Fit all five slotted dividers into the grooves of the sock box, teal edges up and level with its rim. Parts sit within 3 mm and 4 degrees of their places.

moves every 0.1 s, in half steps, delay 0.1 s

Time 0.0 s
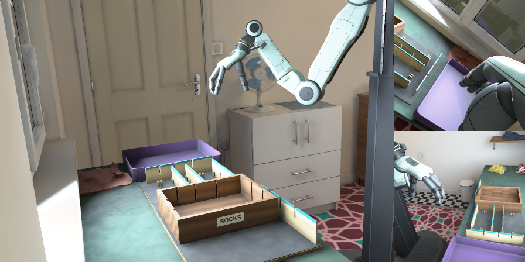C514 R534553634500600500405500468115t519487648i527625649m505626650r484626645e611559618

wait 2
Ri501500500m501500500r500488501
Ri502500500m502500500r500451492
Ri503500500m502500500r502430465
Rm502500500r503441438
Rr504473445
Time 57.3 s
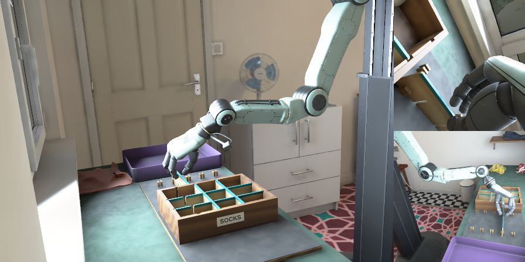C514 R480612553480588543407497464016t520539649i531573650m508573649r487548580e598560574

R500522500
hold
hold
Rt500501500m500499500
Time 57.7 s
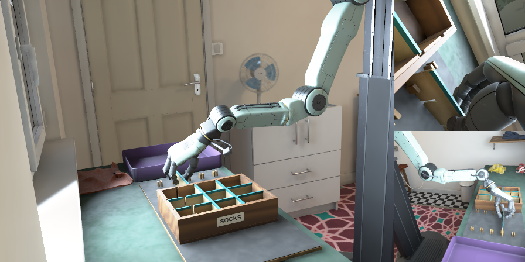C514 R480616553480588543407496464016t520539649i531573650m508573649r487548580e598560574

Rt500505500i500496500m500496500
hold
Rt500505500i500496500m500496500
Rt500505500i500496500m500496500
Rt500504500i500496500m500496500
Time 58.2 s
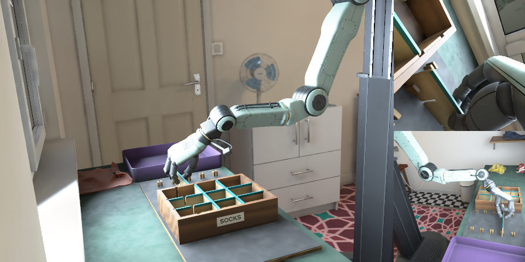C514 R480616553480588543407496464008t520543649i531570650m508570650r487548580e598560574

Rt500505500i500496500m500495500
Rt500499500i500495500m500501500
Rt500503498i499499499m500499499
Rt501509497i499498499m500497498r500501498
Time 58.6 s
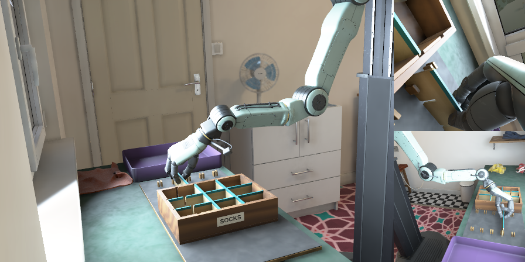C514 R480616553480588543407496464001t520546649i531566650m508566650r487548580e598560574

Rt501515495i498496498m500494498r500500496
Rt501515495i499494497m499494497
Rm499493497r500500497
R500492500i499494498r500500497
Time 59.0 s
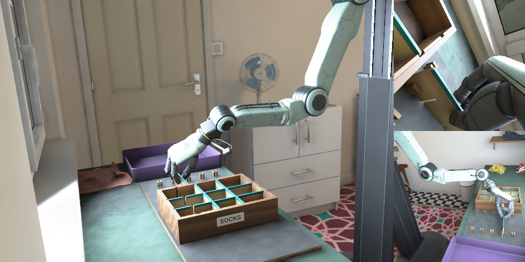C514 R480616553480588543407496464000t520548648i530566650m508566650r487548576e598560574

R500482500r500500497
R500472500r500501497
R500466500r500501497
R500476500
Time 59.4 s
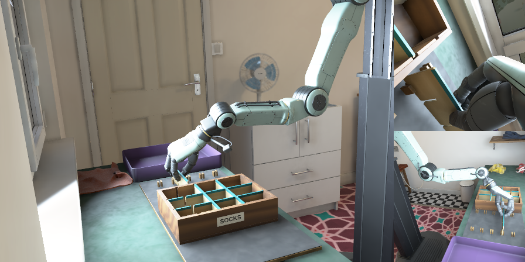C514 R480614553480588543407496464000t519548648i531566650m508566650r487548573e598560575

R500490500r500501497
hold
hold
R500484500t502513496r500501498
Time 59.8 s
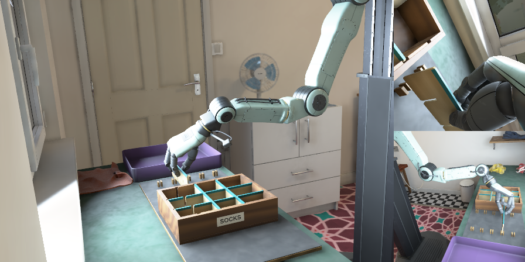C514 R480609553480588543407496464000t519548648i531566650m508566649r486550569e598560575

R500462500
R500442497
R501432490
R506438465
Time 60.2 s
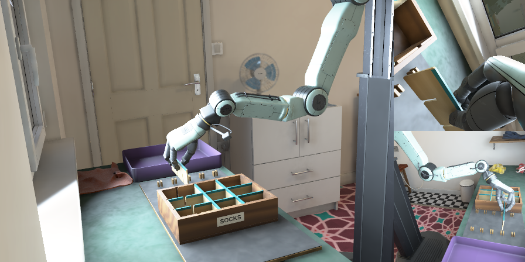C514 R480602552480588543407496464000t520548648i531566650m508566649r486551567e598560574

R510454438501500501500
R511472416
R512486406501500501500
R513496402
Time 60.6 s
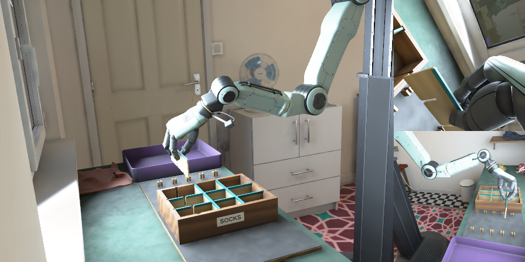C514 R482592543479588543407495464000t520548648i531566650m508566649r486551567e596558569

R515498401501498501500
R515500401
R515502401500498503500
R515504406
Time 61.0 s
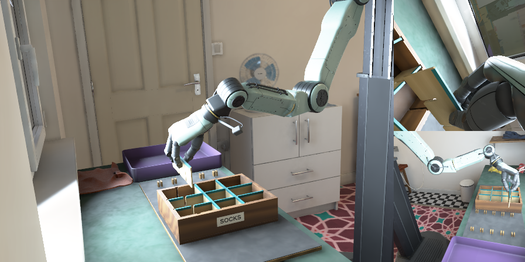C514 R485591518478587544407495463000t520548648i531566650m508566649r486551567e593553558

R514508416
R508516431
R507522446
R505522469499498501500
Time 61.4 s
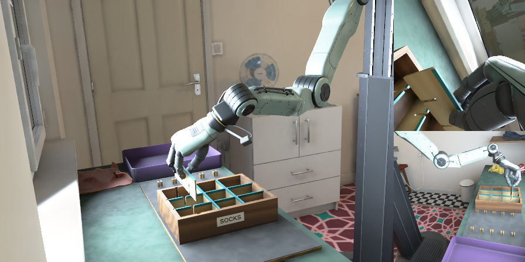C514 R488593499477587544407494463000t520548648i531566650m508566649r486551567e591547547

R503516489
R501508499
R500502500500500500500
hold
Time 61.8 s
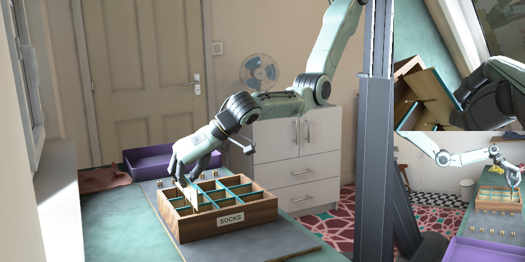C514 R488596495476587544408493462000t520548648i531566650m508566649r486551567e591546544

hold
R500502500t501512496r500501500
R500506500
R501510499
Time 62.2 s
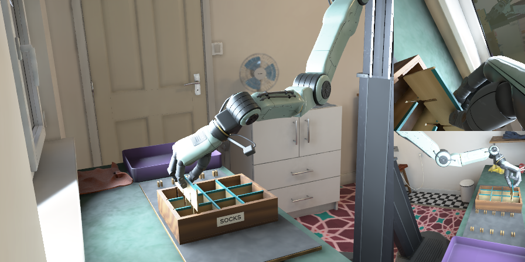C514 R488597494476586544408493462000t520548648i531566650m508566649r486551567e590545544

R501510496
R501512496
R501512496499498499500
R501514499
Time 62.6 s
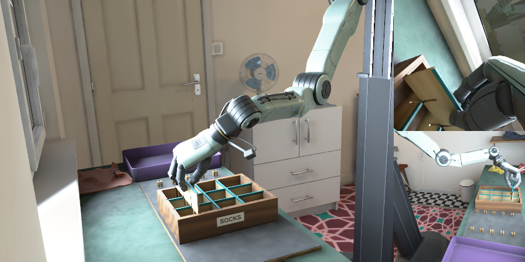C514 R489599494476586544408493462000t520548648i531566650m508566649r486552567e590545544

R500516503496500499500
hold
R500502500
hold
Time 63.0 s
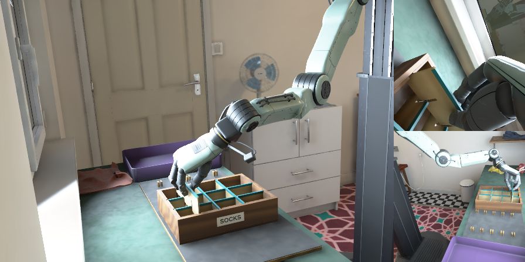C514 R489602494477588542408494462000t520548648i531566650m508566649r486552567e590545544

hold
R500510500
R500520500
R500526500
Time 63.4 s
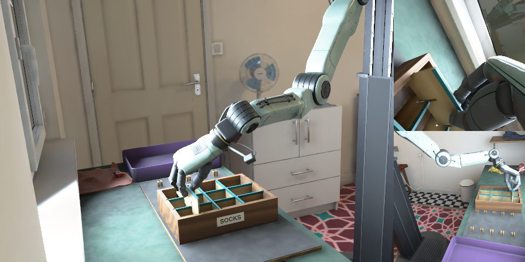C514 R489603494477588542408494462000t519548648i531566650m508566649r486552567e590545544

R500530500
R500530503
R499528501
R500524500
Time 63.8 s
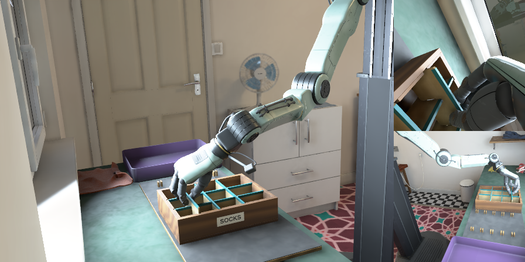C514 R489610494477588542408494462000t520548648i531566650m508566650r486552567e590545544

R500520500
R500512500
R500506500t500509497i499495498m500495497
Rt500503499i500498499m500498499
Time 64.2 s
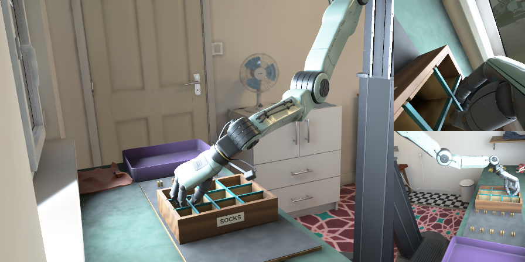C514 R489614494477588542408494462000t520547648i531566650m508566649r486552567e589544543

Rt500499500i500501500m500501500
R501498501
Ri500501500m500501500
R500498500t500499500i500501500m500501500
Rt500497500i500503500m500503500
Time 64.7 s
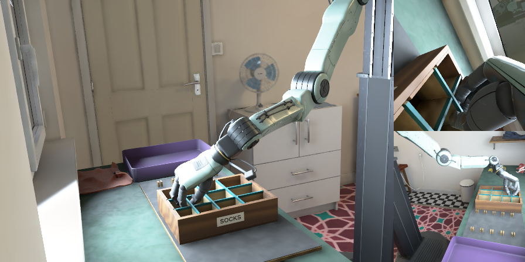C514 R489614494477588542408494462003t519546649i531567650m508567650r486552567e589544543

Rt500493500i500506500m500506500r500498503
Rr500497507
Rr500497508
R500498500t500499500i500501500m500500501r500498507
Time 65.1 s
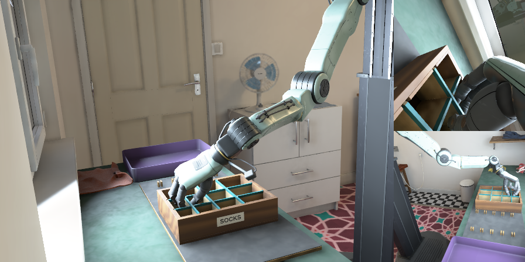C514 R489614494477588542408494462014t519540649i531572650m508573650r487550570e589544543

R500486500t500497500i500503500m500503500r500500505
R500470500t500494500i500506500m500506500r500500504
R501452501t500491500i500509500m500510500
R503434503t500490500i500510500m500510500
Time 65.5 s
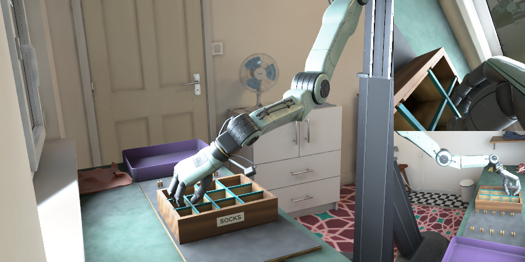C514 R489611494477588542408494462021t519536649i531576650m508576650r487549578e590545544

R510426507
R520428514
R534434522
R547440529
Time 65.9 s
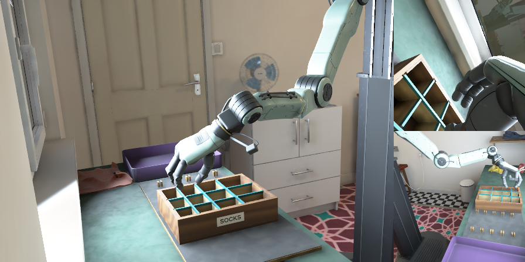C514 R491595496476588542408493462040t519527649i531586650m508586650r487548579e593548547

R556446534
R559452537
R550462531501502499500
R536474520
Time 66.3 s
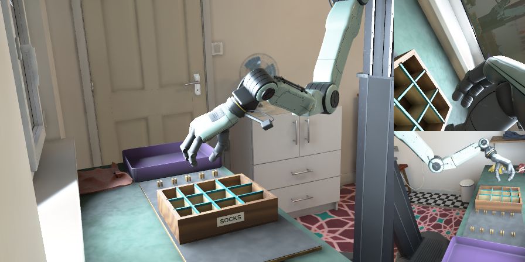C514 R503583503476588541408493462040t519527649i531586650m508586650r487548579e601555554

R519488510
R506498503
hold
hold
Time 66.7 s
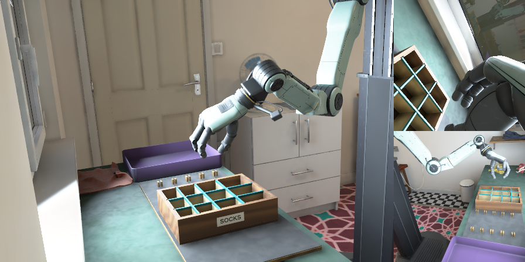C514 R508579506476588541408493462040t519527649i531586650m508586650r487548579e604557556

hold
hold
hold
hold
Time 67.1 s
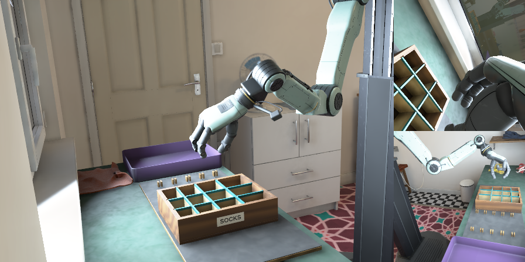C514 R508579506477588542408493462040t519527649i531586650m508586650r487548579e604557555

hold
hold
hold
hold
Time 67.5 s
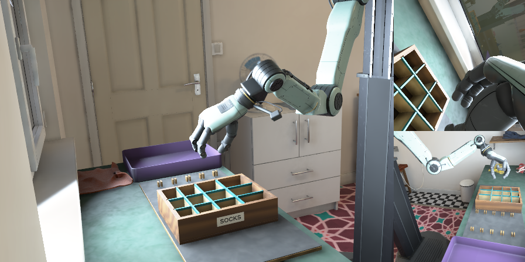C514 R508579506477588542408494462040t519527649i531586650m508586650r487548579e604557555

done
